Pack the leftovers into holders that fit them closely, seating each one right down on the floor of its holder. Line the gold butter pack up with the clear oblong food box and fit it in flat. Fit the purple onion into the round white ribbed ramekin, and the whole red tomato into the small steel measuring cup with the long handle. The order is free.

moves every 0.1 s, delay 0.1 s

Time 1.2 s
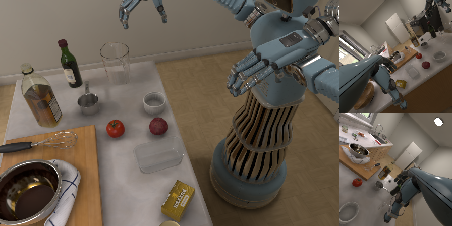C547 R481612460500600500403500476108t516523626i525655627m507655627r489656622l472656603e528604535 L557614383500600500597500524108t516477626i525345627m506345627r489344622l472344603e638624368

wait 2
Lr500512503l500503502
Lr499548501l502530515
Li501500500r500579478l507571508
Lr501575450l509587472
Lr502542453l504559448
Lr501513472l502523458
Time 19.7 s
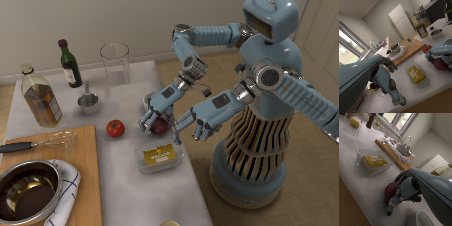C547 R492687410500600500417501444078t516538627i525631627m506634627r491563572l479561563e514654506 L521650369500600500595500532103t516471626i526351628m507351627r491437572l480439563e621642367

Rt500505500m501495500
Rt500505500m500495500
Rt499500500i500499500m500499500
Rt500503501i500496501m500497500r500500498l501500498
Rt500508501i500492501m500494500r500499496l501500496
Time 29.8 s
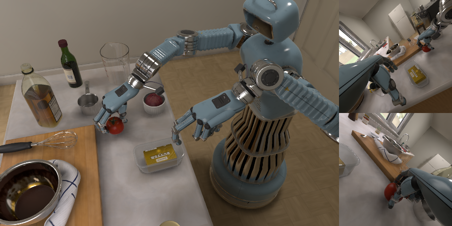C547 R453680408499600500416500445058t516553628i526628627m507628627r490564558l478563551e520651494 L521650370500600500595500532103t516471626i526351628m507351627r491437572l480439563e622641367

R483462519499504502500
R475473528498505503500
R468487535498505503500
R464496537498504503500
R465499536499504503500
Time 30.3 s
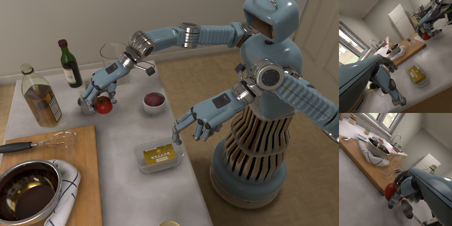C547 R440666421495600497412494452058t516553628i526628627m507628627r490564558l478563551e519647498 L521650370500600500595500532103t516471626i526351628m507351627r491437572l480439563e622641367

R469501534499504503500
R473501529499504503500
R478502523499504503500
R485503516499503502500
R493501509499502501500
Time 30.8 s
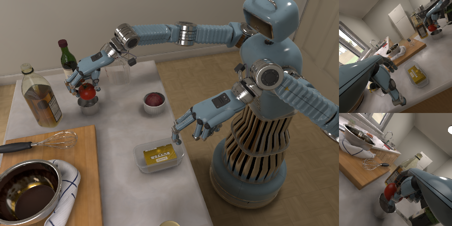C547 R424668437490599496410489458058t516553628i526628627m507628627r490564558l478563551e517649503 L521650370500600500595500532103t516471626i526351628m507351627r491437572l480439563e622641367

R498499503
hold
hold
hold
hold
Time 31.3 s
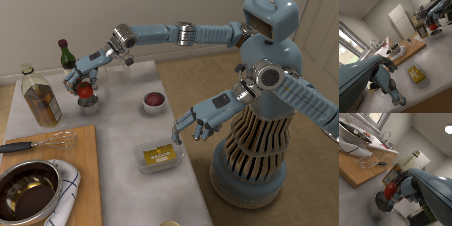C547 R423668438490599496409489460058t516553628i526628627m507628627r490564558l478563551e517649503 L521650370500600500595500532103t516471626i526351628m507351627r491437572l480439563e622641367

R500504500
R500511500
R499516500e497507509
R500518500
R501513500
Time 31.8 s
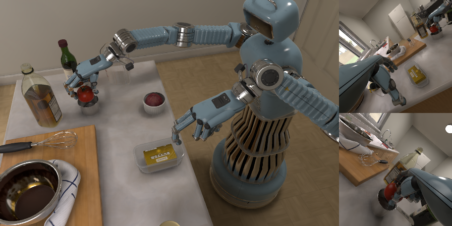C547 R423674438489599496409489460058t516553628i526628627m507628627r490564558l478563551e515652506 L521650370500600500595500532103t516471626i526351628m507351627r491437572l480439563e622641367

R501509501
hold
hold
hold
Rt500503500i500497500m500497500
R500498500t499500500i500500501m500499500l500500501
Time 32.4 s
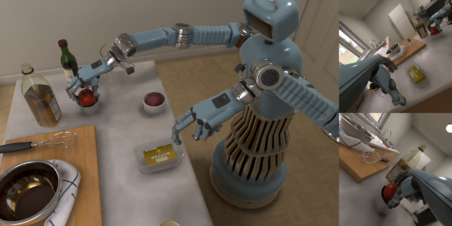C547 R423677438490599496409489460058t516553628i526628627m507628627r490564558l478563551e514653507 L521650370500600500595500532103t516471626i526351628m507351627r491437572l480439563e622641367

Rt500498500i500502500m500502500l500500501
Rt500496500i500504500m500504500l501500500
Rt501488500i500510500m500510500r500500502l501500502
Rt501481499i500516500m500516500r500499506l502498506
Rt500485499i500512500m500512500r500499504l501499504
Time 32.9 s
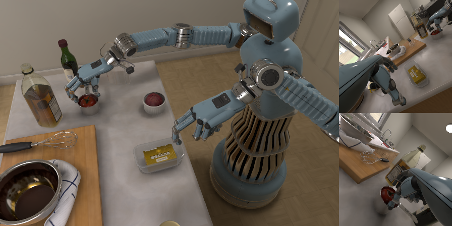C547 R423677438490599495409489460075t516545628i526636628m507636628r490564560l478563553e514653507 L521650370500600500595500532103t516471626i526351628m507351627r491437572l480439563e622641367

Rr500499508l502499507
R500498501t500498499r500500506
R500491501r500500506l502499504
R501482500l501500502
R501471500r500500502l501500502
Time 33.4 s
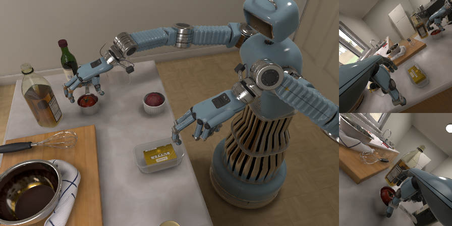C547 R422674438490599495409489460095t516533626i526645628m507645628r490563569l479560561e515651505 L521650370500600500595500532103t516471626i526351628m507351627r491437572l480439563e622641367

R501462501r500500502
R506459502
R511459504e522471476
R513466505500500499500e508480497
R516481504501500499500e488495530
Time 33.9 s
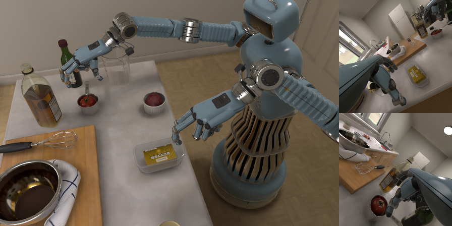C547 R426653439490599495409489459095t516533626i526645628m507645628r490563571l479560563e523638496 L521650370500600500595500532103t516471626i526351628m507351627r491437572l480439563e622641367

R516493508502501499500
R518497509501501498500
R519495507500500497500
R522495508501499497500
R531497513502499496500
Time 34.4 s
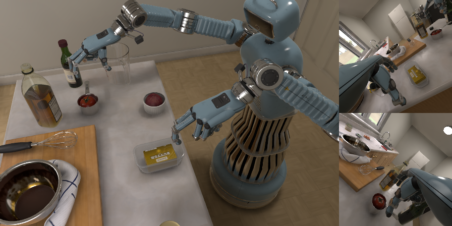C547 R435648442493600497409492460095t516533626i526645628m507645628r490563571l479560563e517638513 L521650370500600500595500532103t516471626i526351628m507351627r491437572l480439563e622641367

R533501517502500495500e496497532 Le500501500
R519505515502500494500
R505507510502500495500
hold
hold
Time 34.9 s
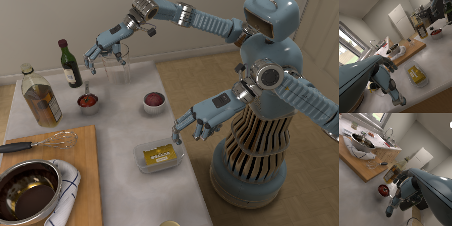C547 R445650449500600500409500460095t516533626i526645628m507645628r490563571l479560563e516638522 L521650370500600500595500532103t516471626i526351628m507351627r491437572l480439563e622641367

hold
hold
hold
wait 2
R501501500
hold
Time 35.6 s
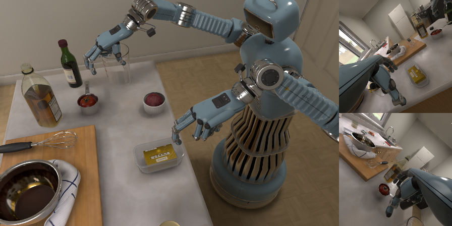C547 R446650449500600500409500459095t516533626i526645628m507645628r490563571l479560563e516638522 L521650370500600500595500532103t516471626i526351628m507351627r491437572l480439563e622641367

hold
R500499501
hold
hold
hold
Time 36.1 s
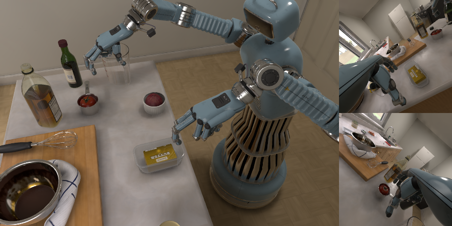C547 R446650449500600500409500460095t516533626i526645628m507645628r490563571l479560563e516638522 L521650370500600500595500532103t516471626i526351628m507351627r491437572l480439563e622641367

hold
hold
hold
hold
hold
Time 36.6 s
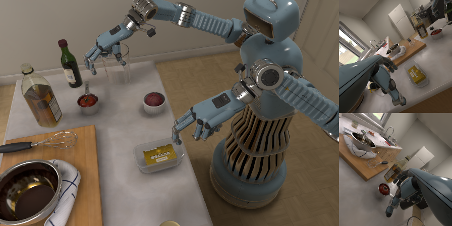C547 R446650449500600500409500460095t516533626i526645628m507645628r490563571l479560563e516638522 L521650370500600500595500532103t516471626i526351628m507351627r491437572l480439563e622641367

done
